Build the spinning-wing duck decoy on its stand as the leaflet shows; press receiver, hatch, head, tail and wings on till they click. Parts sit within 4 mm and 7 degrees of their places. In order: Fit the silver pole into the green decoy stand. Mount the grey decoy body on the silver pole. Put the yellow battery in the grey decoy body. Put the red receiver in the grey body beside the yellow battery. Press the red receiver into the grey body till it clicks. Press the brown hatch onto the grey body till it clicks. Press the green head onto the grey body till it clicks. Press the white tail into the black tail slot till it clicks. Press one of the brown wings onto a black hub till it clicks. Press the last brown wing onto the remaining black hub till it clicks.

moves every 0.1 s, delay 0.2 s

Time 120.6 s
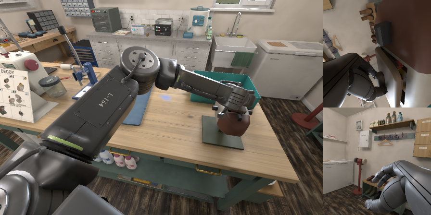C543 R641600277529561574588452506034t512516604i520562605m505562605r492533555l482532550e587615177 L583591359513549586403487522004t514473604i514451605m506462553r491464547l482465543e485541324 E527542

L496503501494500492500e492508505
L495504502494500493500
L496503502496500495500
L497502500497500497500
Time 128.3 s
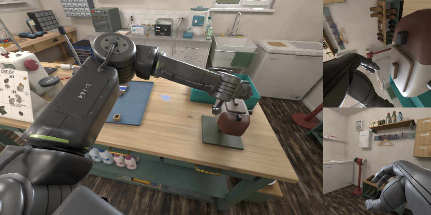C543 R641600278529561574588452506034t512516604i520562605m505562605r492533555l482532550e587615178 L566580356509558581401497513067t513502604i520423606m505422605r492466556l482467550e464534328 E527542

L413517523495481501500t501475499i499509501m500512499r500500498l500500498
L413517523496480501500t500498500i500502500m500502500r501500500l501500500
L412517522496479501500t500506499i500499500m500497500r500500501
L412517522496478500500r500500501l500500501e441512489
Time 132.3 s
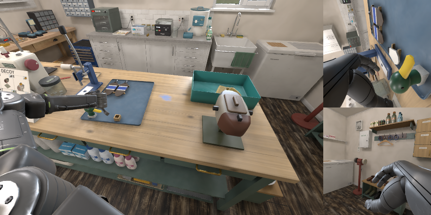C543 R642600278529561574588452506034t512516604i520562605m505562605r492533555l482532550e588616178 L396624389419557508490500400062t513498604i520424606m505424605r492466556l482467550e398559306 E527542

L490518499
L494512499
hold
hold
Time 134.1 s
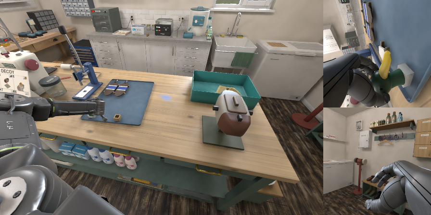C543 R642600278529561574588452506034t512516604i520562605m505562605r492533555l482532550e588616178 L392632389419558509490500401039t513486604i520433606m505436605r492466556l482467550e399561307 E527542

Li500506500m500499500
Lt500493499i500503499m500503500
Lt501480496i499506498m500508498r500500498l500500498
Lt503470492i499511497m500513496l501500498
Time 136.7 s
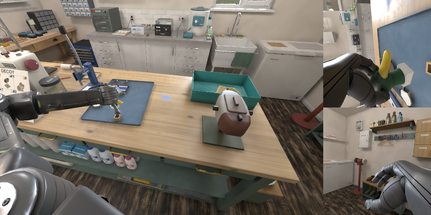C543 R642600278529561573588452506034t512516604i520562605m505562605r492533555l482532550e588616178 L440605381438568540446500416033t513484605i520438605m505439605r491464547l482465543e395556303 E527542

L578474478500523499500e523489524
L578475477501523499500e526488526
L578475477501523500500t501471490e531485528
L577476476501523500500e534485528
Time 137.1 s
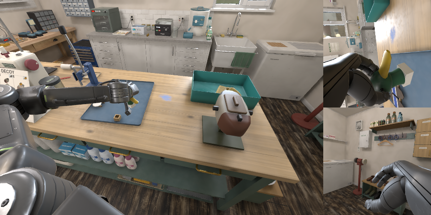C543 R642600278529561573588452506034t512516604i520562605m505562605r492533555l482532550e587616178 L464597376451569553427501432033t513484605i520438605m505439605r491464547l482465543e401554310 E527542

L577476475502523501500e537483528
L577477474502522501500
L577478474503522502500
L576478474504521502500
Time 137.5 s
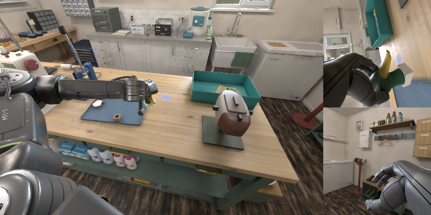C543 R641600278529561573588452506034t512516604i520562605m505562605r492533555l482532550e587616178 L489590369465568565413502451033t513484604i520438605m505439605r491464547l482465543e412549318 E527542

L576479473504521502500e552484523
L576479472505520502500e555482520
L576480471505520502500
L576481471505519502500
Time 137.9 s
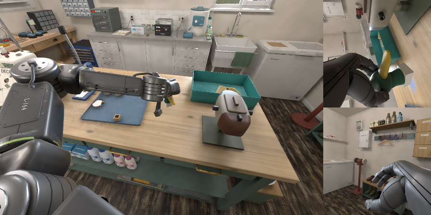C543 R641600278529561573588452506034t512516604i520562605m505562605r492533555l482532550e587616177 L513583362479564574404501472033t513484604i520438605m505438605r491464547l482465543e427544326 E527542

L576482470505518502500
L576484469505518501500e562488507
L575486468505518501500e562490503
L575488467504517500500e563491499
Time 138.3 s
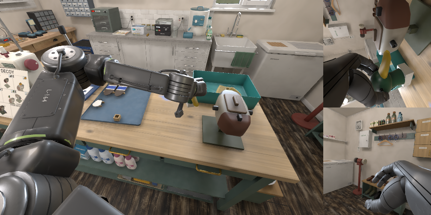C543 R641600277529561573588452506034t512516604i520562605m505562605r492533555l482532550e587615178 L537577354492560580400499491033t513484604i520438605m505438605r491464547l482465543e446539330 E527542

L574491465503516500500e563493495
L572494465501515499500
L564497468499514498500
L552499473497511498500
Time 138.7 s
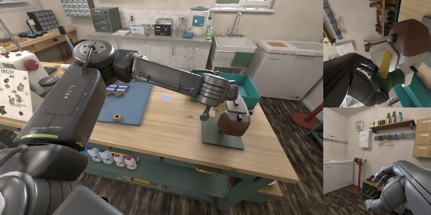C543 R641600277529561573588452506034t512516604i520562605m505562605r492533555l482532550e587616177 L560574344506557582400498508033t513484604i520438605m505438605r491464547l482465543e466537329 E527542

L534499482
L517500490499504498500
hold
L500499499500501499500
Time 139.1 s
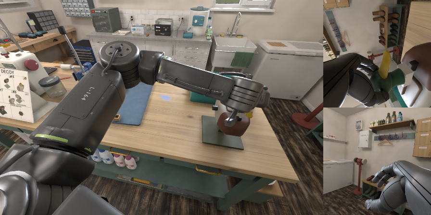C543 R641600277529561574588452506034t512516604i520562605m505562605r492533555l482532550e587616178 L577574336515558580402499519033t513484604i520438605m505438605r491464547l482465543e476538327 E527542

hold
hold
L498499499
L498501499500501500500
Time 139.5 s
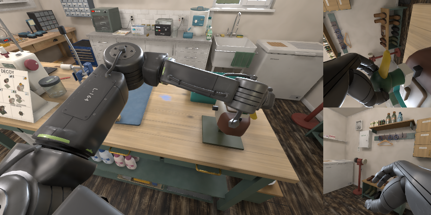C543 R641600277529561574588452506034t512516604i520562605m505562605r492533555l482532550e587616177 L578574336517558580402500520033t513484604i520438605m505438605r491464547l482465543e477538327 E527542

L497503499501502501500
L497505499501502502500
L496506499502502502500
L497507499
L497507499
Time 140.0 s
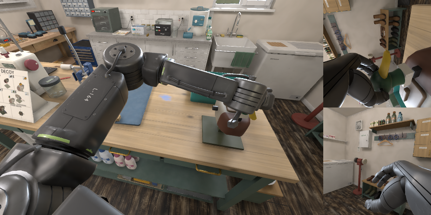C543 R641600277529561574588452506034t512516604i520562605m505562605r492533555l482532550e587616177 L578575335517558580402499522033t513484604i520438605m505438605r491464547l482465543e476539327 E527542

L498506500
L498506500
L498505500
L498505499
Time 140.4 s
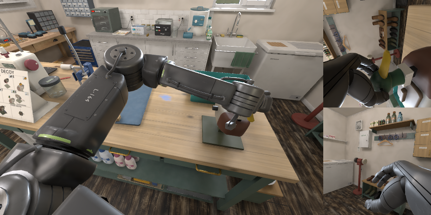C543 R641600277529561574588452506034t512516604i520562605m505562605r492533555l482532550e587616178 L577577335517557580403497523033t513484604i520438605m505438605r491464547l482465543e476540327 E527542

hold
hold
hold
hold
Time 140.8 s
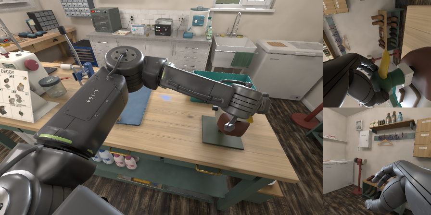C543 R641600277529561574588452506034t512516604i520562605m505562605r492533555l482532550e587616178 L577579335517557580403497523033t512484604i520438605m504438605r491464547l482465543e476541328 E527542

L499501499t504458480i497524492m500521490
L498502498501500500500t507449469i497530488m500527486
L498504497t508449468
L498505496502500499500t509448467i498533487m500530485
L498506496503500499500i499533486e502502500
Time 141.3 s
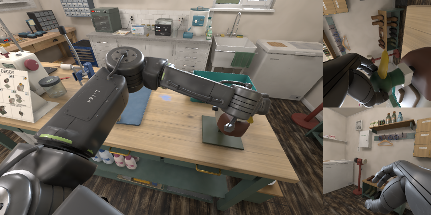C543 R641600278529561574588452506034t512516604i520562605m505562605r492533555l482532550e587616178 L577579335517557580403497523032t511483604i518438605m503439605r491464547l482465543e477541328 E527542

L498507496
L498508496503500500500
L498508496503500500500t509447466i498532487m499529485
L498509497
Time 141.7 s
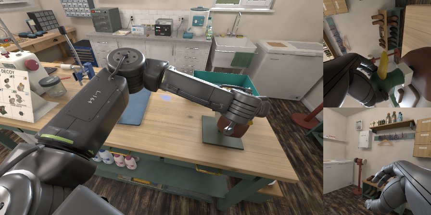C543 R641600278529561574588452506034t512516604i520562605m505562605r492533555l482532550e587616178 L577581334518554582403498523032t511483604i519439605m505439605r491464547l482465543e477542328 E527542

L498508498
L497510498
L498511500
L498512501
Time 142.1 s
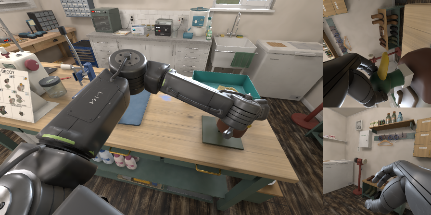C543 R641601278529561574588452506034t512516604i520562605m505562605r492533555l482532550e587616178 L577582333518552583403497523032t509483604i518439605m505439605r491464547l482465543e478543328 E527542

L498513502
L498515503
L498516503
L498517504499501501500
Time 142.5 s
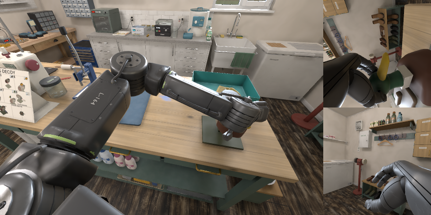C543 R641601278529561574588452506034t512516604i520562605m505562605r492533555l482532550e587616179 L577583333518552584403498522032t507484604i517440605m505439605r491464547l482465543e478544329 E527542

L498518504
L498518505
hold
hold
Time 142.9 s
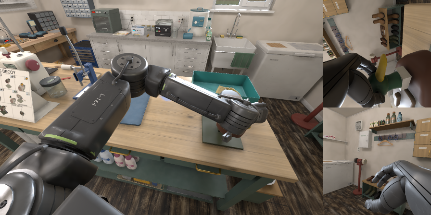C543 R641601278529561574588452506034t512516604i520562605m505562605r492533555l482532550e587616179 L577586333518552584403498522026t505481603i517444605m506440604r491464547l482465543e479546329 E527542

hold
hold
hold
L498509504
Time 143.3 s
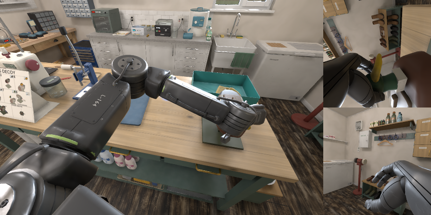C543 R641600278529561574588452506034t512516604i520562605m505562605r492533555l482532550e587616179 L577587333519552583403499523026t505481603i517445604m507441604r492464547l482465543e478546329 E527542

L498511504
L498513504
L498515504
L498515505
L499513505
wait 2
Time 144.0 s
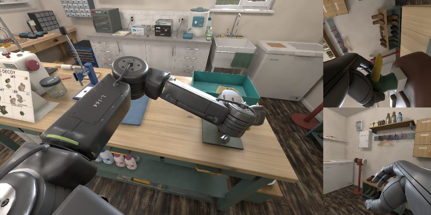C543 R641600278529561574588452506034t512516604i520562605m505562605r492533555l482532550e587616179 L577588333519552583403499523026t505481603i517445604m507441604r492464546l482465543e478547329 E527542

hold
L500494510496500503500t511457479i500520492m498521491
L501478513493500503500t503484496i500507498m499508498e495478498
L501475513t500501500i500499500m500500501
